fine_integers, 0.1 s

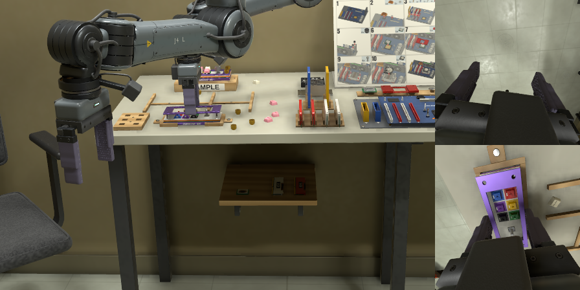R 292 -79 44, -1 0 -100, 27 -96 0, 59. L 166 627 169, 0 0 -100, 0 -100 0, 94. Base. Camera -470 1595 616, 36 -87 -35, -93 -37 -5
29233,-7939,4419,31101,4320,-132,5913,16590,62740,16927,-31409,-2,13,9400,0,0,0

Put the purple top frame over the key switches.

29253,-8038,3919,31103,4318,-140,5357,16612,62692,16893,-31414,-2,10,9400,-7,-3,0
